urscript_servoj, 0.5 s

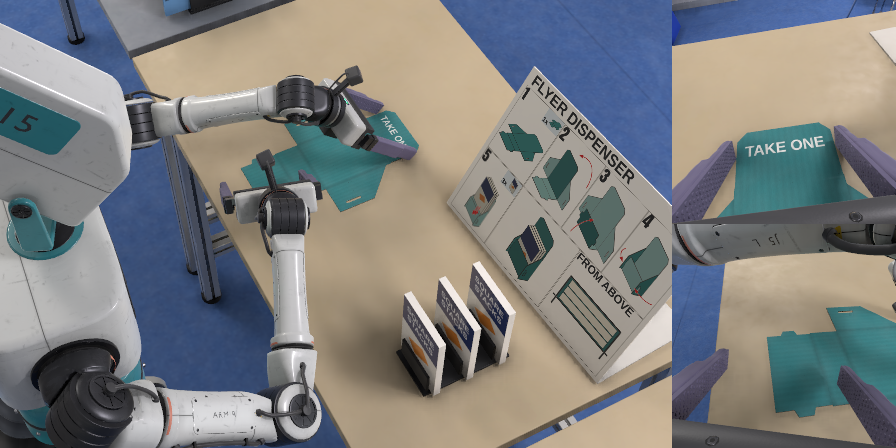R joints 52 5 -62 92 -119 60 -9, 439 216 41, 11 78 -62, 98 -17 -4, 128. L joints 46 29 -36 84 -158 70 34, 705 261 17, 72 5 -69, 7 -100 0, 116. Torso joints 316. Base. Camera 99 -971 1573, 22 55 -80, 92 -39 -1
servoj([0.9156, 0.0816, -1.0868, 1.6084, -2.0759, 1.0395, -0.1628]) # right
rq_move(0) # right
servoj([0.8077, 0.4991, -0.6341, 1.4740, -2.7630, 1.2191, 0.5968]) # left
rq_move(24) # left
set_torso([0.316])
set_base([0.000, 0.000, 0.0000])

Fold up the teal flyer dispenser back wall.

servoj([0.9142, 0.0829, -1.0874, 1.6104, -2.0769, 1.0388, -0.1624]) # right
servoj([0.7984, 0.5151, -0.6353, 1.5174, -2.7355, 1.2350, 0.5773]) # left
rq_move(30) # left
set_base([0.000, 0.000, 0.0001])
